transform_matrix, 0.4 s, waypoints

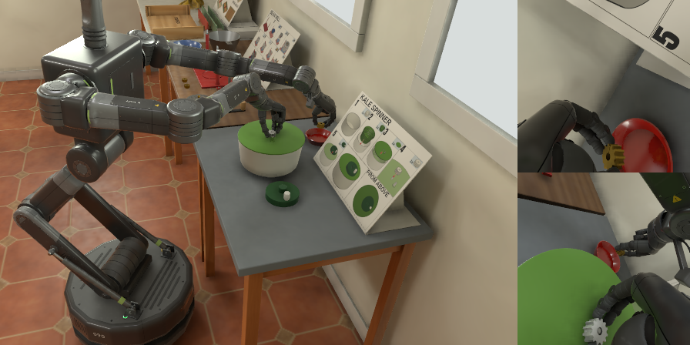R 513 211 934, 22 -11 -97, 45 89 0, 27, tips 15 23 125, 24 64 126, 6 66 125, -10 42 59, -22 40 53. L 661 434 879, -13 25 -96, -95 -30 5, 22, tips 15 -27 125, 24 -65 125, 6 -64 126, -10 -42 57, -22 -42 52. Base. Camera 771 -1119 1709, -18 80 -58, 97 25 5
right matrix: -0.868 0.446 0.217 0.513 0.432 0.895 -0.113 0.211 -0.245 -0.005 -0.970 0.934; gripper: 0.027; thumb: 0.015 0.023 0.125; index: 0.024 0.064 0.126; middle: 0.006 0.066 0.125; ring: -0.010 0.042 0.059; little: -0.022 0.040 0.053
left matrix: 0.271 -0.954 -0.127 0.661 -0.922 -0.296 0.249 0.434 -0.275 0.049 -0.960 0.879; gripper: 0.022; thumb: 0.015 -0.027 0.125; index: 0.024 -0.065 0.125; middle: 0.006 -0.064 0.126; ring: -0.010 -0.042 0.057; little: -0.022 -0.042 0.052
base: 0.000 0.000 0.000

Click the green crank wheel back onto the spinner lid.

right matrix: -0.874 0.431 0.225 0.520 0.416 0.902 -0.112 0.196 -0.252 -0.004 -0.968 0.975; gripper: 0.044; thumb: 0.015 0.016 0.124; index: 0.024 0.077 0.126; middle: 0.006 0.076 0.125; ring: -0.010 0.040 0.062; little: -0.021 0.039 0.057
left matrix: 0.271 -0.954 -0.127 0.661 -0.922 -0.295 0.249 0.434 -0.275 0.049 -0.960 0.879; gripper: 0.007; thumb: 0.016 -0.036 0.123; index: 0.023 -0.060 0.124; middle: 0.006 -0.060 0.125; little: -0.021 -0.042 0.052
